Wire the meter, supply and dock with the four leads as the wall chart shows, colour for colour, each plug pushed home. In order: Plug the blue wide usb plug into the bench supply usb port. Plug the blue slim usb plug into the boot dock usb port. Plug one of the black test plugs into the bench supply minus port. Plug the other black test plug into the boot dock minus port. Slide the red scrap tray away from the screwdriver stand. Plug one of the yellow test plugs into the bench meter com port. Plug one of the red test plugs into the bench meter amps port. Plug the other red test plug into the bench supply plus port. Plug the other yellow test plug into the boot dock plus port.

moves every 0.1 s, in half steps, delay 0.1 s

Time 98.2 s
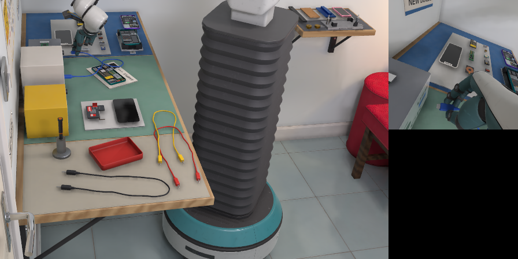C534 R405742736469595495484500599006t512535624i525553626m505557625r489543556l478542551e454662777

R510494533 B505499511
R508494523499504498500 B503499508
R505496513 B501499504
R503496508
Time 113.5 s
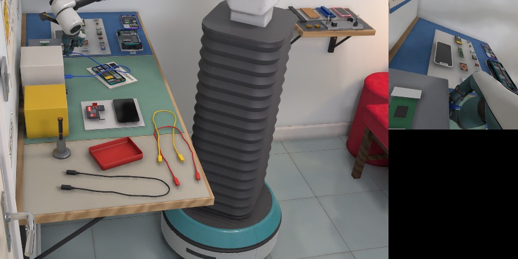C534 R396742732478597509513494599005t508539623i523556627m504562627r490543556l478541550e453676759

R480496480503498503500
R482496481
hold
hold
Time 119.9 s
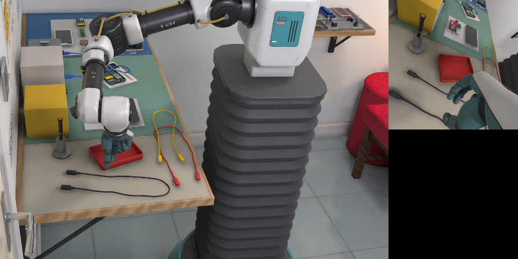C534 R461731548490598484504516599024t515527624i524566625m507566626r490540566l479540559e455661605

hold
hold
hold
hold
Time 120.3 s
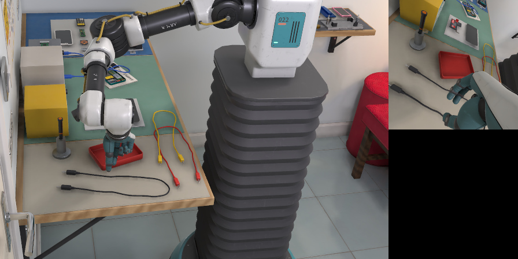C534 R462731546490598484503517599024t515527624i524566625m507566626r490540566l479540559e456661601

hold
hold
R478498510508502499500
R449500525514504497500
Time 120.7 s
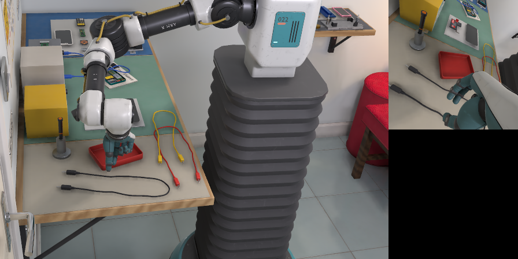C534 R461731546490598484503516599024t515527624i524566625m507566626r490540566l479540559e456662601

R421502539520508497500
R405508549521510499500
R401518555520514501500
R406528553516514503500
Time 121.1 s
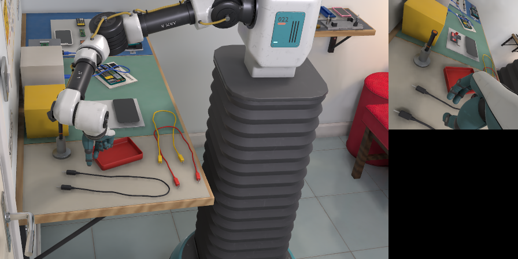C534 R445733554492600498509503600024t515527624i524566625m507566626r490540566l479540559e455659602

R440538539510510503500
R471542521504504501500
R495528508
R503510501
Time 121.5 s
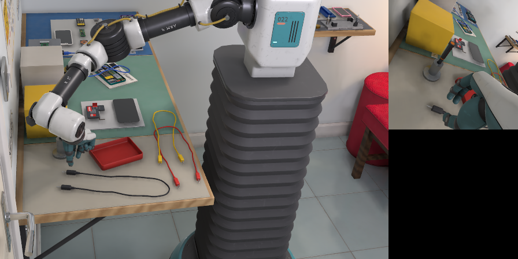C534 R433741561492600504515497599024t515527624i524566625m507566626r490540566l479540559e457665602

hold
hold
hold
R504516505
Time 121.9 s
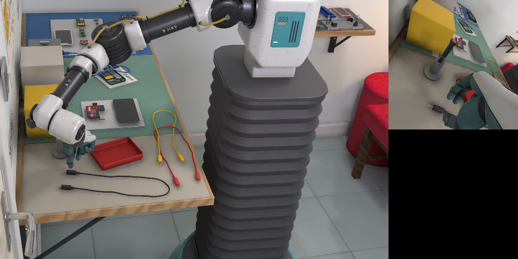C534 R433741561491600504515497599024t515527624i524566625m507566626r490540566l479540559e458666602

R503536509
R505546509
R503540503
R503530501
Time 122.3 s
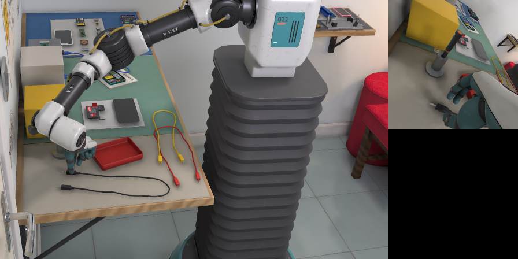C534 R434749562491600504515497599024t515527624i524566625m507566626r490540566l479540559e459671602

R503518501
R503508501
hold
hold
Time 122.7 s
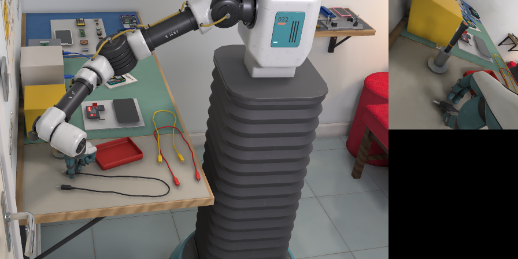C534 R433752562491600504515497599024t515528624i524566625m507566625r490540566l479540559e461675601

Rt500505500i500495500m500495500
hold
Rt500505500i500495500m500495500
Rt500505500i500495500m500495500
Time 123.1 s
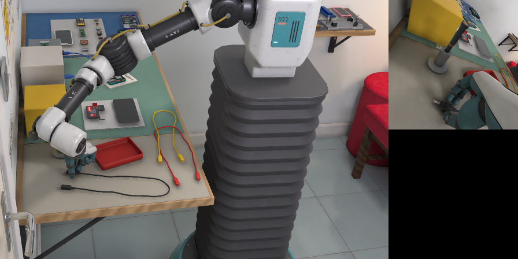C534 R433752562491600504515497599017t515530625i524562625m507562625r490540566l479540559e461675601

Rt500505500i500495500m500495500
Rt500506500i500495500m500495500
Rt500507499i500495500m500495500
Rt500502499m500495500
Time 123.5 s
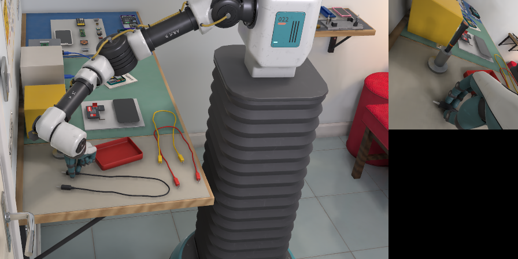C534 R433752562491600504515498599009t515533625i524557626m507557625r490540566l479540559e461675601

Rt500508498i499497499m499498499
Rt501518494i498494497m499495497r500500497l500500498
Rt503527490i498491496m499492495
Rt503527489i498489495m499490495r500500497l501500497
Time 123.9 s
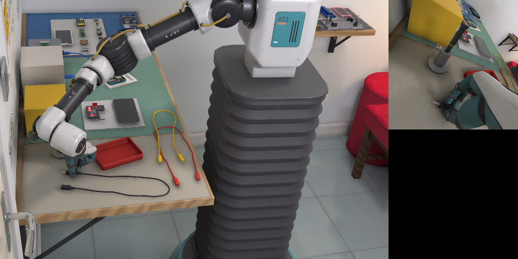C534 R433752562491600504515498599006t515535625i523556625m506556625r490540565l479540558e461675601

R505500502i498488495m499489495r500500497
Rr500500497l501501498
Rr500500497l500500498
Rr500500497l500500498
hold
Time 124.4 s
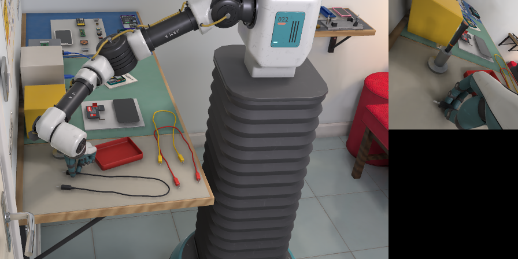C534 R433752562491600504515498599005t515536624i524556625m505555625r490540560l479540555e461675601

Rr500501497l500501498
R503490503501498502500
R503474503499496504500
R507448495500490513500r500501499l500501498
R517422488500482523500
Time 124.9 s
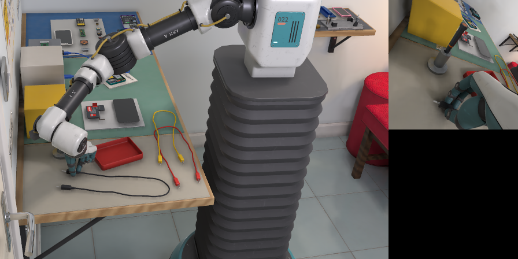C534 R433751562490599504514498599005t515536624i524556625m505556625r490541557l478541552e460673602

R532414478497474533500
R552420473495468538500r499501499
R559436470489470536500
R559452470485474529500
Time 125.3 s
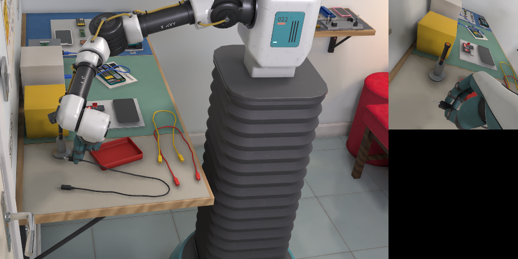C534 R438736558469595498497501600005t515536624i524556625m505556625r490542556l478542551e455659603

R542468476486482520500
R523484487
hold
hold
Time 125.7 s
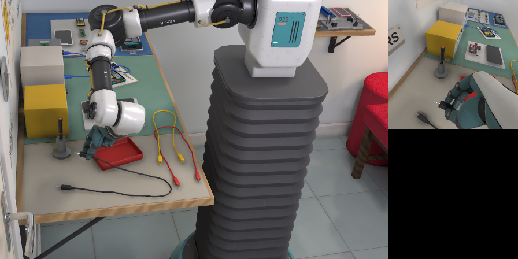C534 R446729553456589485483508598005t515536624i524556625m505556625r490542556l478542551e454655602

hold
B499500499
B493501492
B481502478
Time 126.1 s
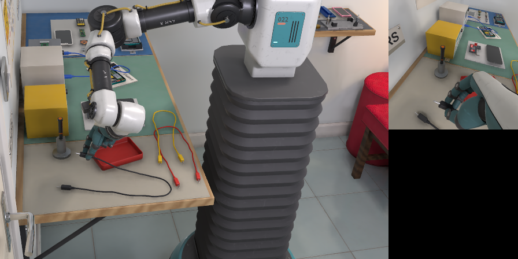C534 R446729553456589486484508598005t515536624i524556625m505556625r490542556l478542551e454655602

B468504462
B456505448
B447507437
B441508430
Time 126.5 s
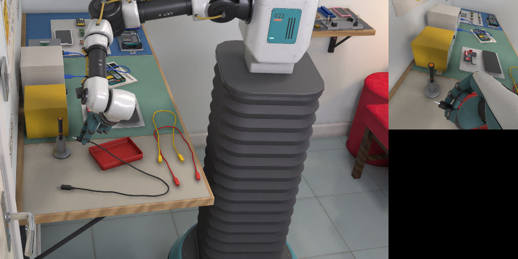C534 R439729578455589491494507600005t515536624i524556625m505556625r490542556l478542551e452653627

B439509428
R505496496498500501500 B440509429
R505496496 B445509435
B453507443
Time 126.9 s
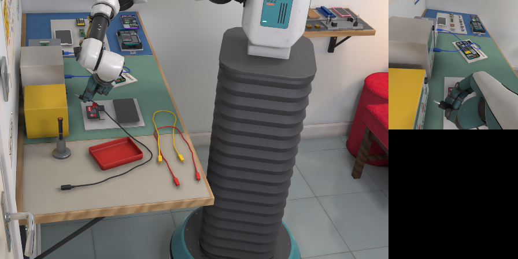C534 R433729642454589500517509598005t515536624i524556625m505556625r490542556l478542551e458654690

B463505455
B476503470
B490501487
hold
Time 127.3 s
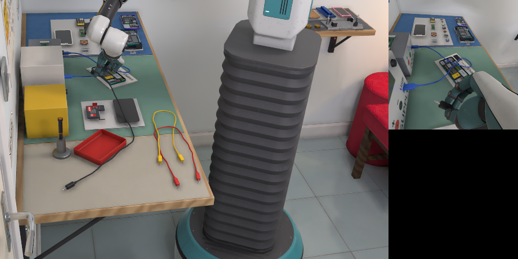C534 R436728672454589505527509596005t515536624i524556625m505556625r490542556l478542551e464655712

hold
hold
hold
hold
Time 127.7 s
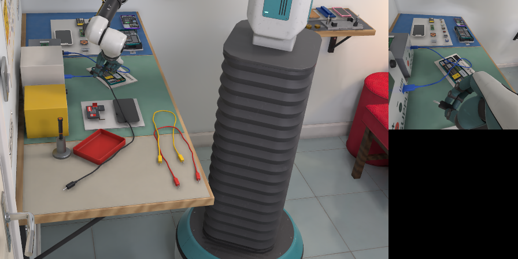C534 R435729671454589506528508596005t515536624i524556625m505556625r490542556l478542551e464655712

hold
hold
hold
hold
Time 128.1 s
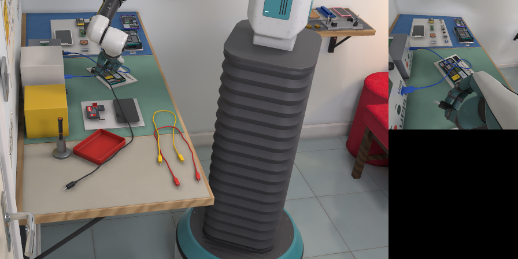C534 R435729672454589505528509596005t515536624i524556625m505556625r490542556l478542551e464654712

R488508507506488498500
R474520518509474495500
R464530524512460491500
R459532521512452491500
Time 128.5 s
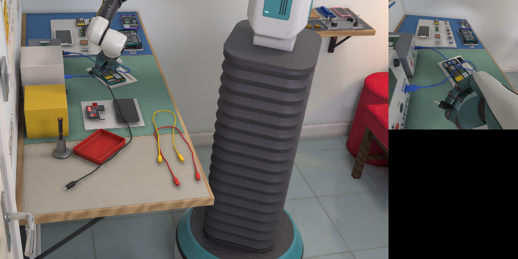C534 R433731673455589504520505598005t515536624i524556625m505556625r490542556l478542551e464654713

R455536516512448491500
R453536511507448491500
R459530504502462493500
R470520498499478496500
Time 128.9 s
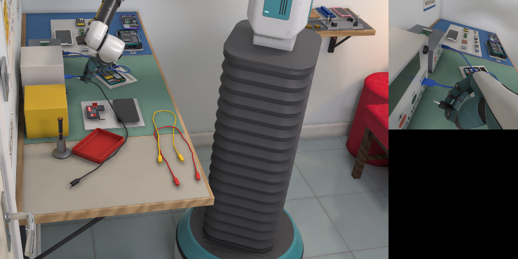C534 R424739677461592496486498599005t515536624i524556625m505556625r490542556l478542551e463650713

R484510497497492499500
hold
R502496499
R504496499500500500500
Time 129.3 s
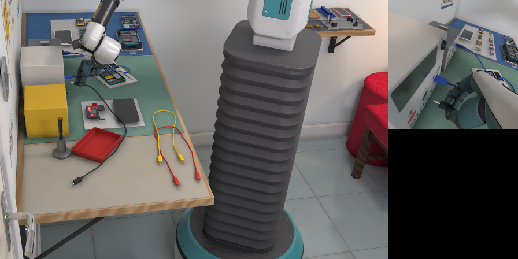C534 R419743676463593492477499597005t515536624i524556625m505556625r490542556l478542551e463651713

hold
hold
R494496500502504489500
R487494500503508478500
R484492497504510471500
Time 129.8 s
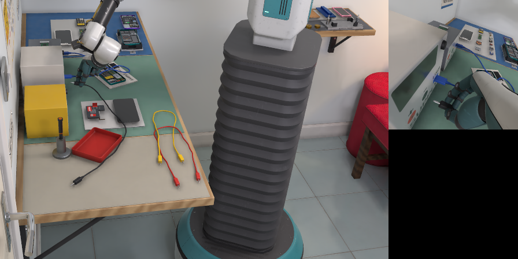C534 R419742676466594493477499597005t515536624i524556625m505556625r490542556l478542551e464651714

R486490497504510471500
R488490496504512471500
R488490496505510473500
R490494495504506482500
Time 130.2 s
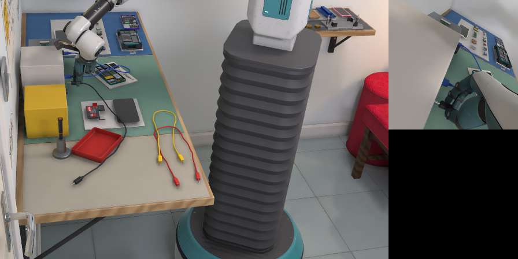C534 R416741676485599497485501599005t515536624i524556625m505556625r490542556l478542551e465660713

R492496496
R495496498
R495496498
R493496498
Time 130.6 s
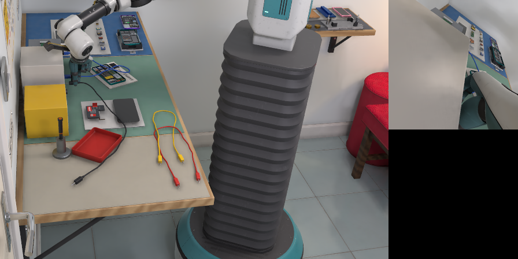C534 R414741676494600499488500599005t515536624i524556625m505556625r490542556l478542551e466666710

R493496498
R495496498
R494496496
hold
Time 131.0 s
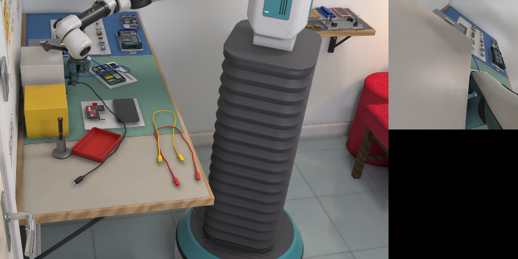C534 R413741675494600499488500599005t515536624i524556625m505556625r490542556l478542551e466667709

hold
hold
R494498496
R491496493
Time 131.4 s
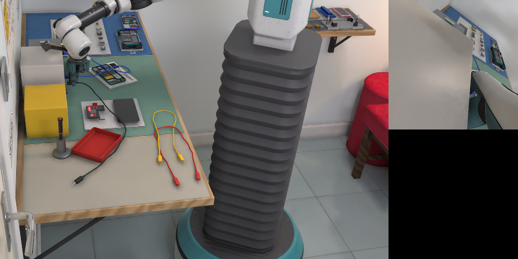C534 R413741675494600499488500599005t514536624i524556625m505556625r490542556l478542551e467668708

R490496491
R489494493
R487496492
R485496493
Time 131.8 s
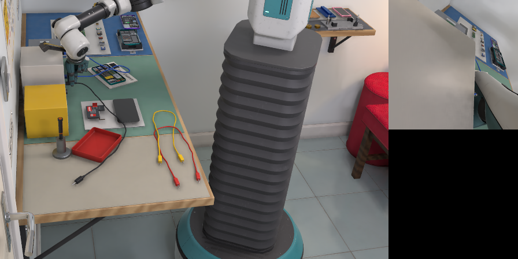C534 R412741675494600499488500599005t514536624i524557625m505556625r490542556l478542551e467669707

R484496491
R488496490
R488496491
hold
